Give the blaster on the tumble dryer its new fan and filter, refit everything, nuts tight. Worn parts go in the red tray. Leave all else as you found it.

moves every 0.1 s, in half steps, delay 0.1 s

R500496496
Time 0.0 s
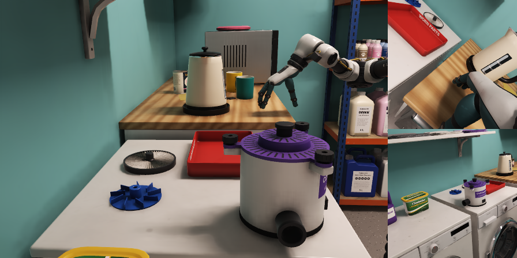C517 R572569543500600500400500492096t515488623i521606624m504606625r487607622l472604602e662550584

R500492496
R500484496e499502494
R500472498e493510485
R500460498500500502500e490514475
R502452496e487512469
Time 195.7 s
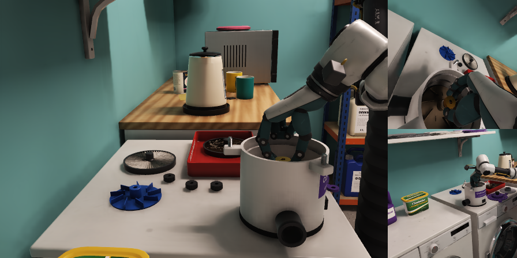C517 R538561396500600500413500549024t515526624i524565625m507566625r490540566l479539559e604537445

R504496500500442500500t501508498i499496499m499495498
R504498502500408500500t500509498i499495499m499494498r500500497
R502498502500388500500t500509498r500500497l500500498
R502496502500378500500t499510498i499494499m500494498r500500497l500500498
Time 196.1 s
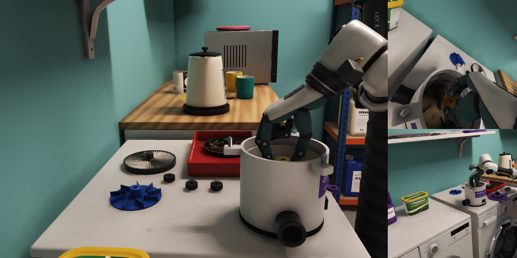C517 R538561395500600500400500508021t516528624i523564625m506565625r490540562l479539556e607542456

R502496500500376502500t499512497m500494498r500500497l500501498
R502496500498378502500t499514496i499494498m500493497r500501497l501501498
R502496500498382500500l500501498
R502496500500386500500m500493498r500501498l500501498
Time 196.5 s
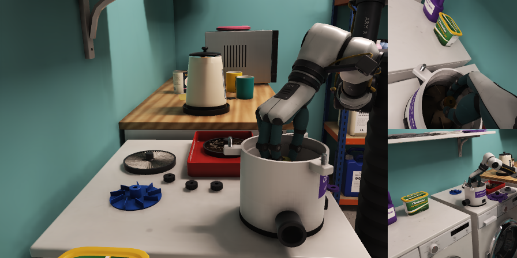C517 R538561396500600500425500434021t516528624i523563625m506564625r490540559l479540553e596545473

R502496500500386500500
R502496500500386500500
R500496500500382498500t499514496r499501499l500501499
R500496500500380498500
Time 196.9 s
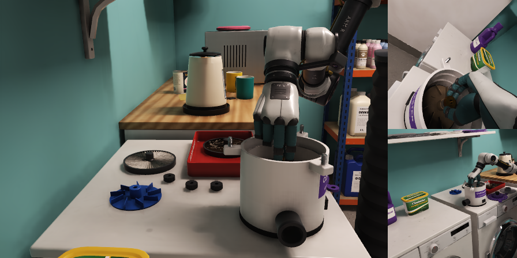C517 R538561396499600501491500400021t516528624i523564625m506564625r490541557l479541552e575538483

R500496500500376498500
R500496500500382498500t498514496r500502499
R500496498500396498500
R502496498500422498500t499508498i500497499m500496498r500501500
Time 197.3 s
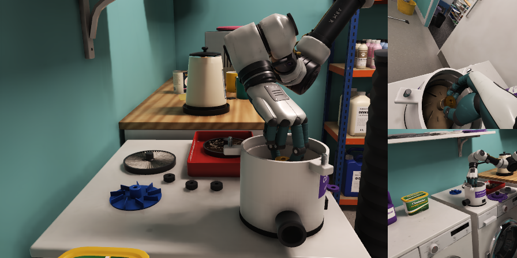C517 R538561396499600500564501423021t516528624i523564625m506564625r490543556l478542551e566529472

R502496498500456498500t500501500i500499500m500499500r500499500
R502496498500496498500t500498500i500502500m500502500
R502496500502540500500t499497500i500504500m500504500r500499500
R502498502502578500500t499494500i500508500m500509500r500499502l500499501
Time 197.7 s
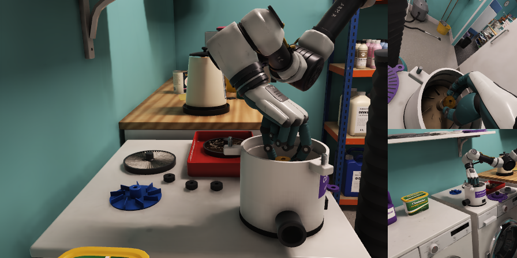C517 R538561395500600499580500439025t517525625i524565625m506565625r490542556l478542551e565528469

R502498502500606500500t499494499r500499504l500498504
R502496502500618500500t499496500l501497504
R504496500498622500500t499499500i500502500r500499506l501499505
R504496498498622500500
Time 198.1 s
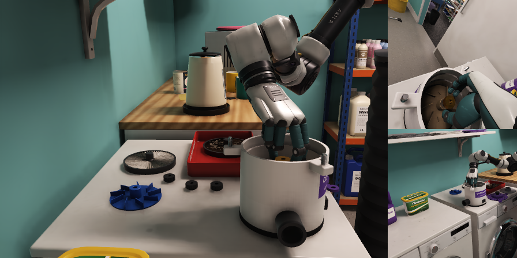C517 R538561396500600501524501403038t515520624i524572625m506573626r490541560l478539555e572535483

R504498498500618500500t500501500r500500504l500500503
R502498498500616500500r500500502
R502500498502614500500r500500502l500500502
R502500500502616502500
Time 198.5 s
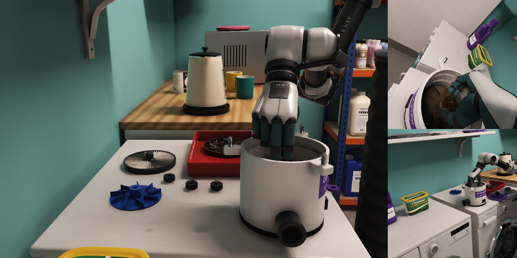C517 R538560395501600499449499414038t515520624i524573625m506574626r490540565l478539559e592544476

R502500500504618500500
R504498500504622500500t500505500i500496500m500495500
R504498498502626500500
R504498498502624500500t500505500i500496500m500495500
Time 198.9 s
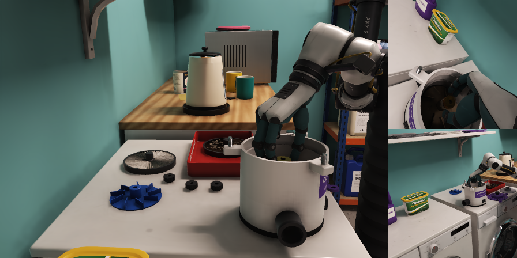C517 R538561396500600499403500476033t515523624i524571625m506571626r490540566l478539560e606543459

R502498498502612500500t500504500i500496500m501495500
R502496500504594500500t500504500i500496500m501495500
R504496500504560500500t500504500i500496500m500494500
R504496500502528500500t500499500i500496500m500499499
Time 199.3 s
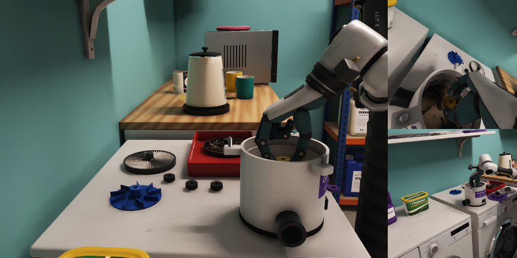C517 R538561396500600500410500544024t515527625i524566625m507566626r490540566l478539560e605537446

R504496500i500496500
Rt501504499i499500500m500497499
Rt501510498i499498499m500494499r500500499l501500499
R504496500500488500500t501511498i499497499m499493499r500500497l501500497
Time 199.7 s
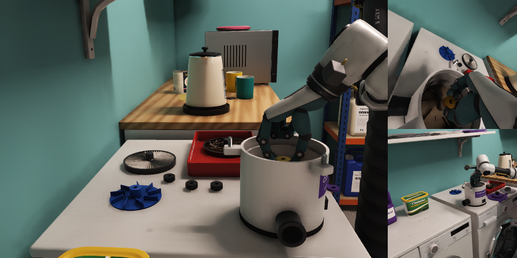C517 R538561396500600500413500549023t515527624i523565625m507565626r490540566l478539560e604537445

R504496500500466500500t501511498i500495499m499493498
R502498500500436500500r500500497l501500497
R502498500500406500500m500493497r500500497
R502498500500386500500t500510497i499495498r500500497l500500498
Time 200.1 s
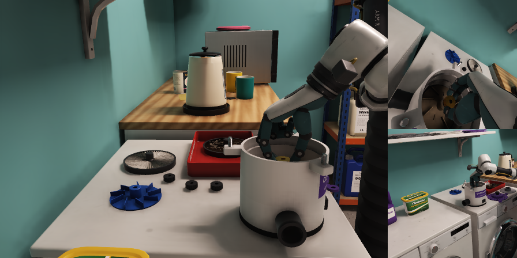C517 R538561396500600500403500524021t515528625i524564625m506564626r490540562l479539556e607541452

R502498500500376500500t500512497i499495498m500493497r500500497l500500498
R502496500500376500500t500513496i499494498r500500497l500500498
R502496500500380500500t500514496m500492497l500501498
R502496500498390500500t500515496r500501498l500501498
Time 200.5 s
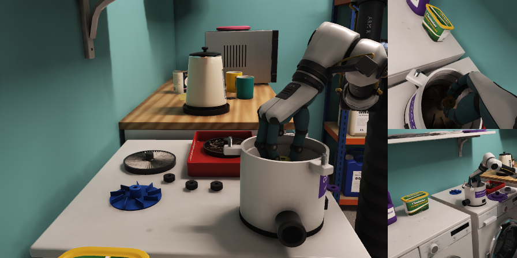C517 R538561396500600501416500446021t515528624i524564625m506564625r490540559l479540554e599545469

R502496500498406500500
R504496500498430500500t500510497i499496499m500495498
R502496500500458500500t500502500i500499500m500499500r500499501l500500501
R502496500500490500500t500498500i500502500m500502500
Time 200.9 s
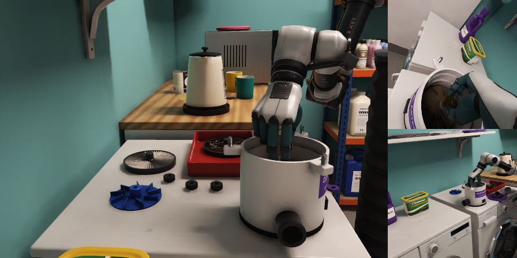C517 R538561396500600500458500409021t515528624i524564625m506564625r491541557l479541552e586542480

R502496500500528500500t500496500i500503500m500503500
R504498498500560500500t499494500i500507500m500508500r500500501l500499501
R502498500500588500500t499494500m500508500r500500502l501498503
R502498500500604500500t500496500i500505500r499501505
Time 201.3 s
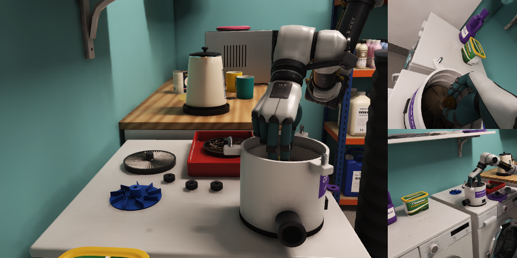C517 R538561396500600500440500420032t515523625i524570625m506570626r491540559l478540554e595545474

R502498500502616500500t500499500l501499503
R502498498502624500500t500508500i500495500m500494500r500500505l500500504
R502496498502626500500t500507500i500496500m500494500
R502496498502624502500t500506500i500496500m500494500r500500502
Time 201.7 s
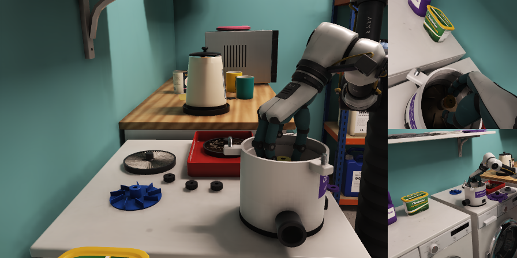C517 R538561396501600500401501483031t515524625i524570625m506570626r490540565l479538558e607542457

R500496500502606502500t500505500i500495500m500494500
R500496500502582502500t500505500m500494500
R502496502502546500500t500500499i500495500m500499499
R504496502500520500500t501503499i500499500m500497499
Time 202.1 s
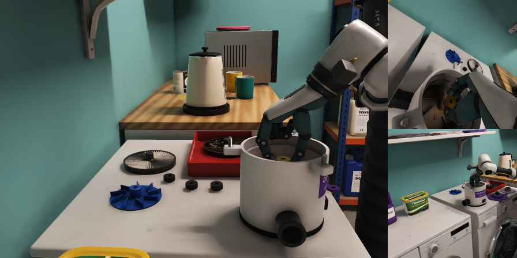C517 R538561395500600500411500546023t514527625i524565625m506565626r490540566l479539559e604537446

R504496502t502509498i499498499m500495498r500500499
Rt502514497i499496499m500493498r500500497l501500498
hold
R502496500500488500500t501512497i499495499r500500497l501501497
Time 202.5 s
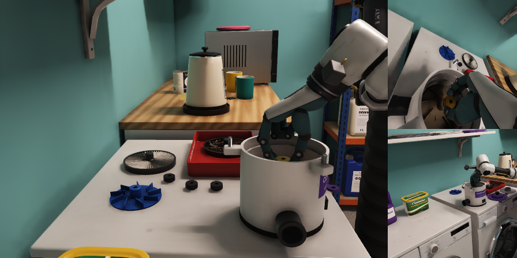C517 R538561396500600500413500550021t515529625i524565625m506565626r490540564l479539558e604537445

R502496500500466500500r500500497
R502496500500434500500t501512497m500493497r500500497l501500497
R502496500500404500500r500500497l500500498
R502496502500384502500r500500497l500500498
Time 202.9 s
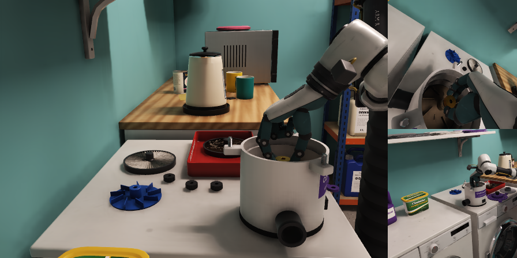C517 R538561396501600500403501523021t515529625i523565626m506565626r490540561l479539555e607541453

R502496500500378502500t501513496i499494498r500501497l500500498
R502496500500376502500t500515496m500493498l500501498
R502496500500378500500t500516496i499493498
R502496500500382500500t500516495r499501499l500501499
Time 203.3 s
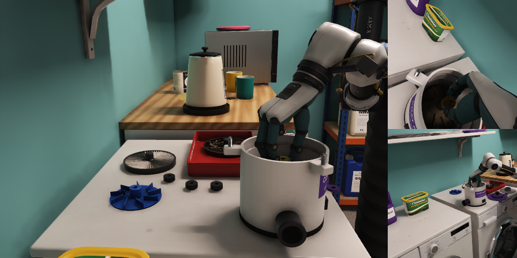C517 R538561396500600500416500446021t515529625i523564625m506564626r490541558l479540552e599545470

R502496500500384500500m500492497l500501499
R502496500500392500500r500501499
R502494500498408498500
R502494500498432498500
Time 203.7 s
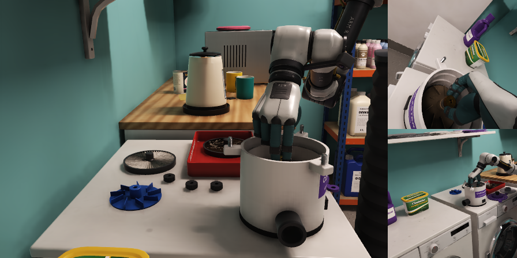C517 R538561396499600501474500403021t515529624i524564625m507565626r490542557l478541551e580540483

R502492498500464498500r500501499
R502492498
R502492498500498500500
R502494500
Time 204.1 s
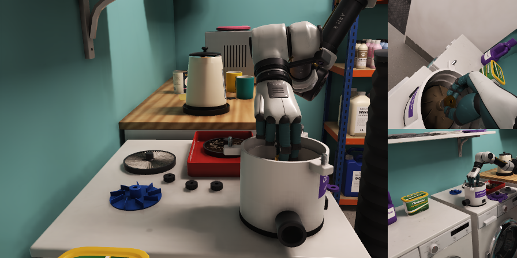C517 R538560396500600500497500400021t514529624i524564625m507565626r490543556l478541551e575538484

hold
hold
R502482500500502500500
R502464500
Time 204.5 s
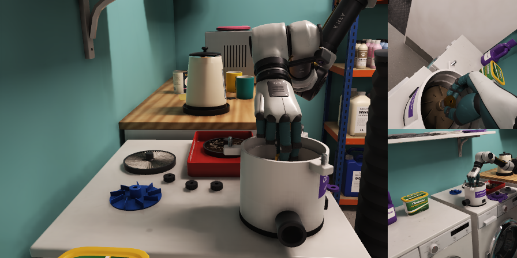C517 R538559396500600500497500400021t514529624i524564625m507565626r490543556l478541551e575537484

R502438500500504500500
R500426502
R490432517500504500500
R477452534
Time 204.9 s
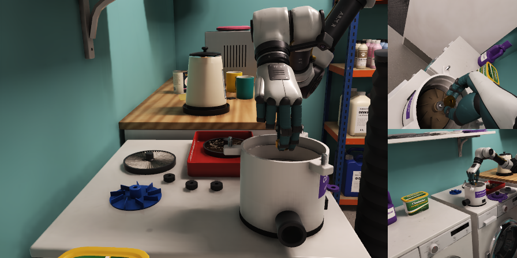C517 R538548396499600499495499400021t514529624i524564625m507565626r490543556l478541551e569534484

R454474558
R435488572500502498500
R416502572500506498500
R408516561500512500500
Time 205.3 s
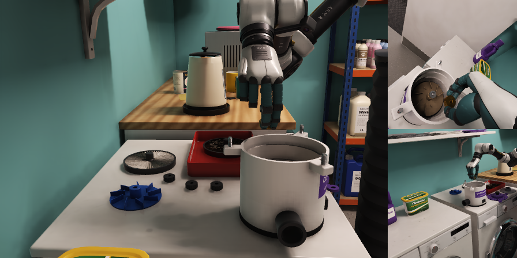C517 R528544407500600500494500400021t514529624i524564625m507565626r490543556l478541551e554517504

R412528539500522500500
R419540522500532500500
R427554505500536500500
R432570495500534502500
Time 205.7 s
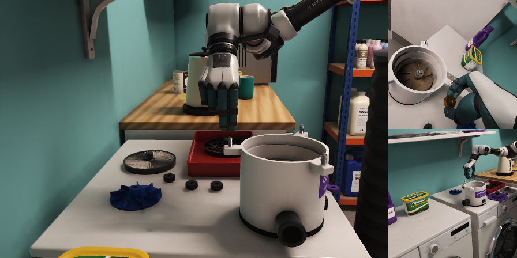C517 R511551415501600500478500402021t514529624i524564625m507565626r490543556l478541551e553514508

R441586486500524502500
R453600483502512502500
R470606483502504502500
R485600486
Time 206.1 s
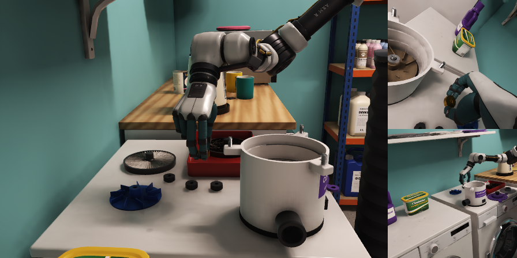C517 R499568413501600500465500406021t514529624i524564625m507565626r490543556l478541551e559525495

R495582491
R500562496
R502544498t502515496l500501500
R504532500
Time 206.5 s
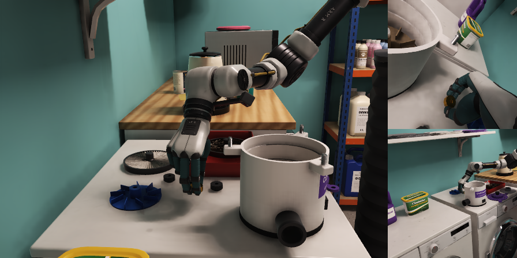C517 R498583411500600500465500407021t514529624i524564625m507565626r490543556l478541551e563529488

R504516500
hold
R502498500
hold
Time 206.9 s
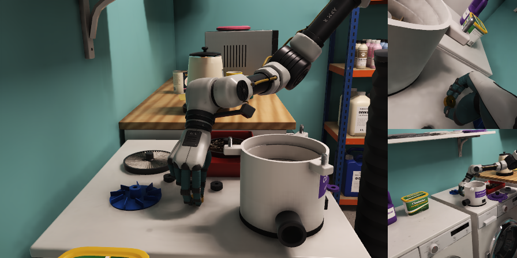C517 R498587411500600500465500406021t515529624i524564625m507565626r490543556l478542551e564530487

hold
Rt501508498i500497499m499496498
Rt499500500i500499500m500500501
Rt500498500i500502500m500502500
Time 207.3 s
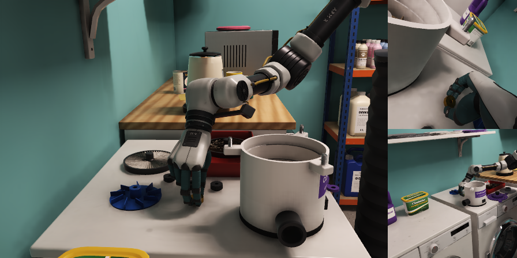C517 R498587411500600500465500406021t515529624i524565625m506565626r490543556l478542551e564530487

Rt500496500i500504500m501504500
R502496500t500491500i500510500m500511499r500499502l500499501
Ri500508500m500509499r500497503l501498505
Rt500495500m500505500r500498506l500499503
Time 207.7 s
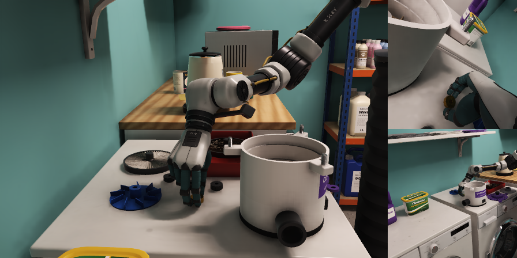C517 R498587411500600500465500406036t514522625i524572626m507573626r490542557l478541552e564530487

Rr500499504l501499505
R502492500t501500500m500499500l501499504
R502486500r500500502
R502476500r500500502l500500502
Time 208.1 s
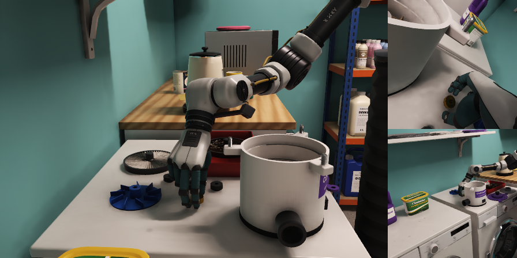C517 R498587411500600500465500406041t515519625i524574625m507575626r490540562l479540558e564530487

R504470500r500500502l500500502
R504450500t500504500i500498500m500498500r500500503l500500501
R506426503t500509499i500496500m500496499r500500501l500500499
R511402507t500504500i500498500m500498500r500500501l500499500
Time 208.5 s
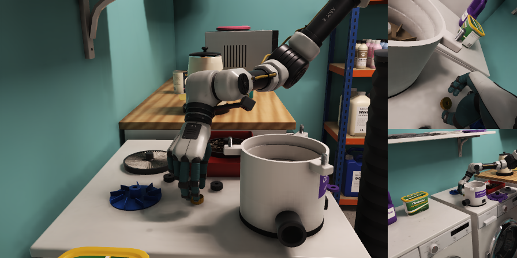C517 R498580411500600500465500406038t515521625i524573625m507573625r490540565l479539559e562528491

R521392510t500499500r500500501
R533390509l500500501
R545394509
R560402502
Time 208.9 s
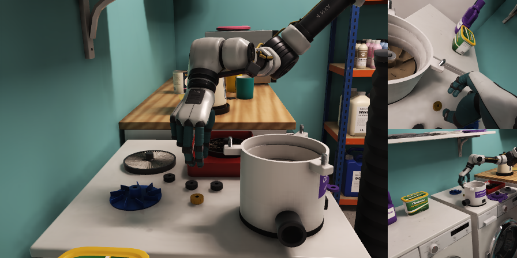C517 R502560413499600500464500407035t515522624i524572625m507572625r490540566l478539560e556520501

R573412491
R585426476
R590438465
R591450453
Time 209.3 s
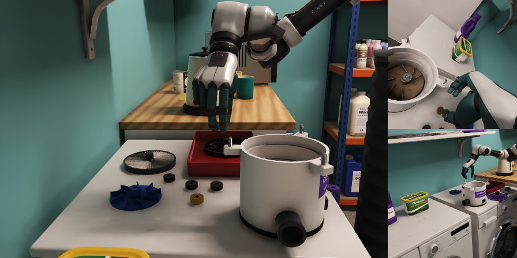C517 R516545411499600500464500407035t515522624i524572625m507572625r490540566l478539560e556519503

R590462445
R584476442
R574492445
R554510457
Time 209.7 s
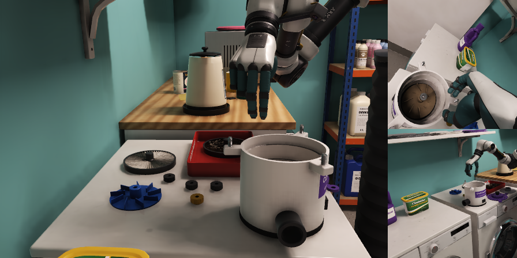C517 R532538401500600500464500407035t515522624i524572625m507572625r490540566l478539560e569534483

R533524473
R515530487
R506530497
R504522500
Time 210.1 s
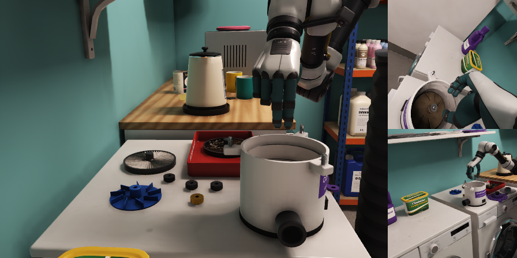C517 R538543396500600500464500407035t515522624i524572625m507572625r490540566l478539560e578538477

R504512500
hold
hold
R502496500
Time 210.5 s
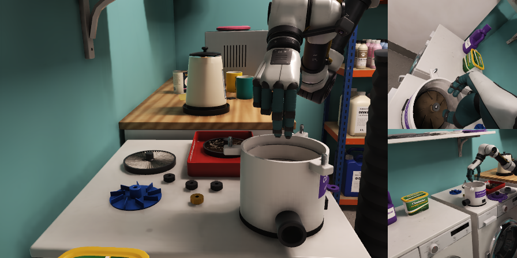C517 R538546396500600500465500407035t515522624i524572625m507572625r490540566l478539560e579539477

R502500500
R502514500
R502534500
R502550500
R504560500
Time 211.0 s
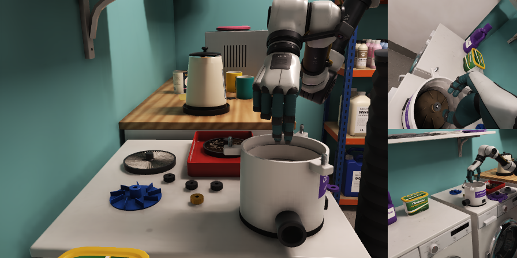C517 R538550396500600500464500407035t515522624i524572625m507572625r490540566l478539560e581540479

R504560500
R504554500
R502542500
R502530500t500505500i500495500m500495500
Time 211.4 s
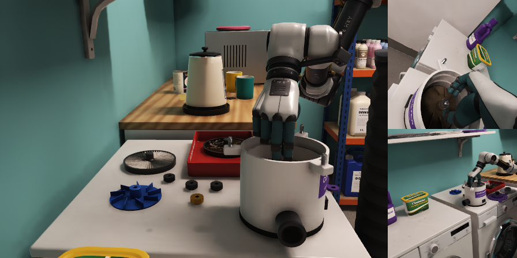C517 R538562396500600500465500406035t515522624i524572625m507572625r490540566l478539560e585542481

R502516500
Rt500505500i500495500m500495500
Rt500504500i500495500m500495500
R502496498t500504500i500495500m500495500
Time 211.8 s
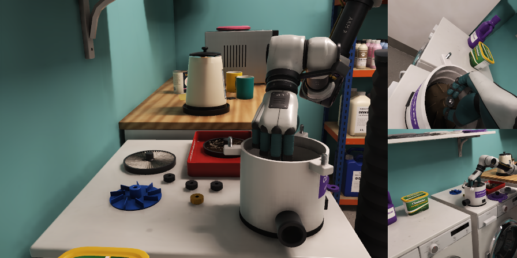C517 R538565396500600500465500407025t515527624i524567625m507567625r490540566l478539560e586543482

Rt500504500i500495500m500494500
Rt500499500i500494500m500494500
Rt500502499i500499499m500499499
Rt500507498i499498499m499498498r500500499l501500499
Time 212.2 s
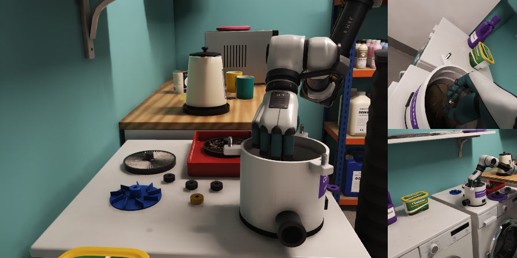C517 R538565396500600500465500407019t515527625i524561626m507562626r490540566l478539560e586543481

Rt501513497i499497499m499496498r500500497l501500497
Rt501513497i499495499m500495498
Ri499494498r500500497l501500497
Rm500494498r500500497
